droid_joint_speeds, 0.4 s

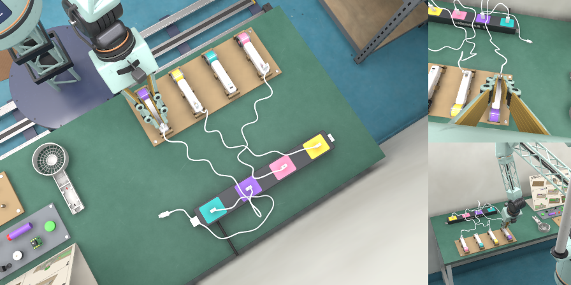R joints -33 57 142 20 -46 14, 575 254 77, 48 1 -88, 2 -100 0, 11. Torso joints 290. Base. Camera 870 241 1024, -17 11 -98, 52 86 1

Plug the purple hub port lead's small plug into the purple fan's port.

[0.00, 0.05, -0.02, -0.01, -0.03, 0.01, 1.00, 0.000, 0.000, 0.000, 0.000]
